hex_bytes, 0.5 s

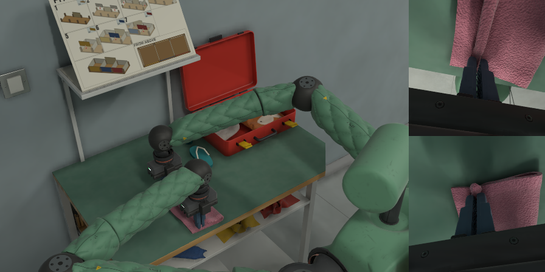R -170 1156 1319, 0 100 -1, 83 0 56, 3. L -54 1158 1142, 0 100 0, 83 0 56, 4. Camera 1978, -2 58 81, 100 3 0

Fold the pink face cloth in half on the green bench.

8047B48097ED8017F9D808007B48007F6800802D81
